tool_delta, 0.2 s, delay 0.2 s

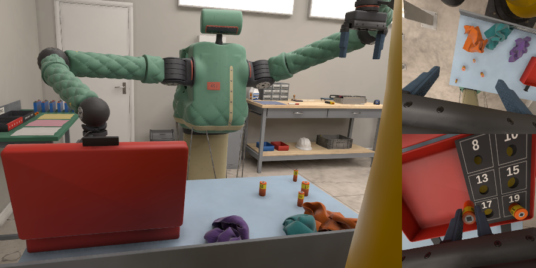R -307 356 877, 1 100 0, -98 1 -21, 23. L 485 -49 949, 0 100 0, -97 0 -22, 110. Base. Camera 504, 1 22 97, 100 -4 0

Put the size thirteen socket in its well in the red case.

R513543527499500500477 L500500501500500500500 B500500500
